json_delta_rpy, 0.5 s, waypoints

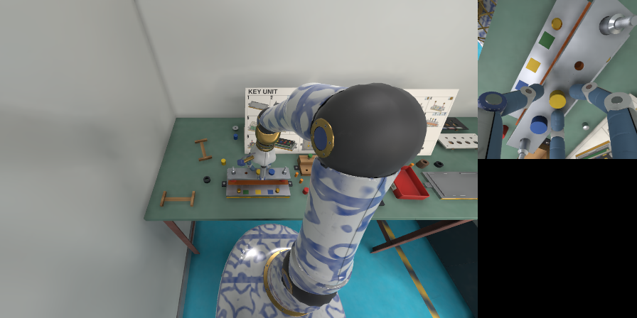R 410 72 105, 1 3 -100, 100 3 1, 36, tips 0 -27 147, 23 13 146, -21 12 146. Base. Camera 15 151 687, 61 0 -79, 0 -100 0

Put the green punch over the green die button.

{"arm": {"position": {"x": 6.8, "y": -14.4, "z": 36.8}, "thumb": {"thumb_x": 0.0, "thumb_y": 0.8, "thumb_z": 0.5}, "index": {"index_x": 0.2, "index_y": 0.2, "index_z": 0.9}, "middle": {"middle_x": -1.3, "middle_y": 0.3, "middle_z": 0.2}}, "base": {"forward": 0.0, "left": -0.1, "turn_left": 0.0}}
